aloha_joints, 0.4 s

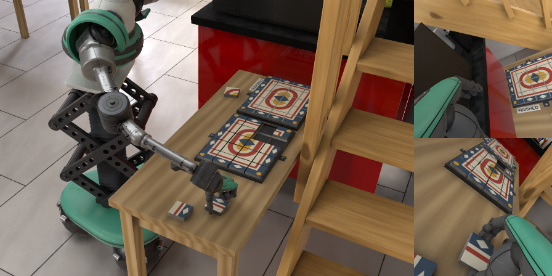R joints 58 62 -46 43 110 -84 -97, 497 -524 21, 0 0 -100, 38 92 0, 59, tips 15 10 125, 24 84 126, 6 83 126, -10 40 66, -22 39 59. L joints 85 61 -33 114 72 -107 39, 478 275 382, 0 0 -100, -100 0 0, 96, tips 15 12 123, 21 -106 124, 4 -106 125, -13 -107 122, -28 -104 102. Torso joints 211. Camera 625 -1619 1081, -12 79 -60, 99 15 1
[1.476, 1.059, -0.575, 1.995, 1.263, -1.865, 0.682, 1.00, 0.015, 0.012, 0.123, 0.021, -0.106, 0.124, 0.004, -0.106, 0.125, -0.013, -0.107, 0.122, -0.028, -0.104, 0.102, 1.019, 1.073, -0.808, 0.751, 1.921, -1.466, -1.693, 0.61, 0.015, 0.010, 0.125, 0.024, 0.084, 0.126, 0.006, 0.083, 0.126, -0.010, 0.040, 0.066, -0.022, 0.039, 0.059, 0.211]

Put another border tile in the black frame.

[1.476, 1.059, -0.576, 1.995, 1.263, -1.865, 0.682, 1.00, 0.015, 0.012, 0.123, 0.021, -0.106, 0.124, 0.004, -0.106, 0.125, -0.013, -0.107, 0.122, -0.028, -0.104, 0.102, 1.020, 1.072, -0.807, 0.750, 1.919, -1.466, -1.693, 0.39, 0.016, 0.026, 0.123, 0.023, 0.075, 0.125, 0.006, 0.074, 0.124, -0.010, 0.040, 0.066, -0.021, 0.039, 0.059, 0.211]
